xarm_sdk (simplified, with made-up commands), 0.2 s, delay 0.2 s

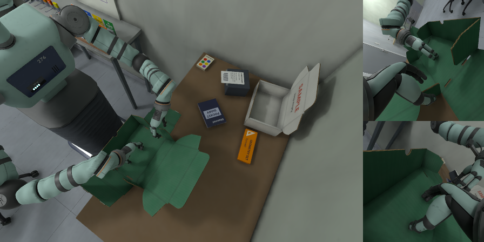R 527 -38 794, 14 2 -99, -1 100 2, 61, tips 10 2 104, 18 76 105, 3 75 105. L 580 104 859, 26 0 -97, -1 100 0, 39, tips 13 -14 105, 18 -65 105, 4 -65 105. Base. Camera 806 -107 1574, -22 37 -90, 85 53 1
right.set_servo_cartesian([527.4, -37.6, 794.4, 178.8, 8.0, -179.4])
right.set_gripper_position(645)
right.move_thumb(10.2, 2.0, 103.8)
right.move_index(17.9, 76.0, 105.0)
right.move_middle(3.4, 75.5, 105.1)
left.set_servo_cartesian([580.2, 103.6, 858.8, -179.9, 15.0, -179.6])
left.set_gripper_position(410)
left.move_thumb(12.8, -13.5, 104.5)
left.move_index(17.9, -64.8, 105.2)
left.move_middle(3.5, -65.2, 105.4)
base.move(0.0, 0.0, 0.0)

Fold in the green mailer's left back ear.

right.set_servo_cartesian([528.3, -38.8, 785.9, 178.4, 7.7, -179.5])
right.set_gripper_position(616)
right.move_thumb(12.2, 3.7, 104.2)
right.move_index(18.1, 73.9, 105.2)
right.move_middle(3.4, 75.7, 105.1)
left.set_servo_cartesian([587.1, 102.7, 835.9, -179.9, 14.9, -179.6])
left.set_gripper_position(273)
left.move_thumb(12.9, -19.6, 104.5)
left.move_index(17.9, -57.0, 105.2)
left.move_middle(3.5, -57.4, 105.4)
base.move(0.0, 0.1, 0.0)
